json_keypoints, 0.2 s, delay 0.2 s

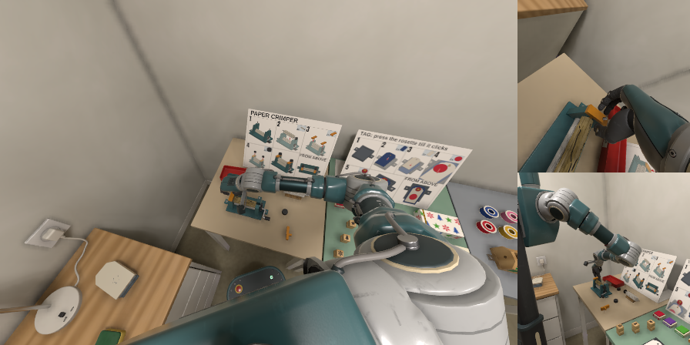R 473 -10 90, 16 -7 -98, 53 85 2, 26, tips 15 26 124, 24 68 125, 6 67 125, -10 40 66, -21 39 60. Base. Head -17 57. Camera 120 -24 779, 52 -15 -84, -29 -96 0
{"arm": {"points": [454.0, -1.5, 208.3, 460.6, -29.8, 89.6, 485.2, 9.5, 90.7], "thumb": [15.2, 26.1, 124.1], "index": [23.9, 68.2, 125.0], "middle": [6.0, 66.8, 125.3], "ring": [-9.7, 40.4, 66.1], "little": [-21.3, 38.8, 59.6]}, "base": [0.0, 0.0, 0.000], "head": [-0.294, 1.000]}

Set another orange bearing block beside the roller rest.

{"arm": {"points": [453.4, -1.6, 208.6, 463.0, -25.0, 90.0, 481.6, 4.5, 90.8], "thumb": [15.3, 30.9, 124.1], "index": [23.9, 61.5, 125.1], "middle": [6.0, 58.4, 125.4], "ring": [-9.8, 39.9, 66.4], "little": [-21.1, 38.8, 59.7]}, "base": [0.1, 0.0, 0.000]}
